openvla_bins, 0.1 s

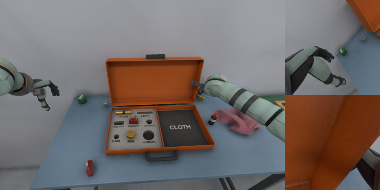R 303 -8 722, -18 54 82, 59 -61 53, 35, tips 13 15 105, 18 63 106, 3 64 105. L -334 19 491, -1 73 68, 6 68 -73, 60, tips 13 -3 105, 18 -76 106, 3 -76 106. Base. Camera 493, 1 -77 -64

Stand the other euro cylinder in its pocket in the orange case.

128 131 131 128 128 128 111 128 128 128 128 128 128 128 128 128 128 128 128 128 128 128 189 128 128 128 128 128 128 128 128 128 128 128 128
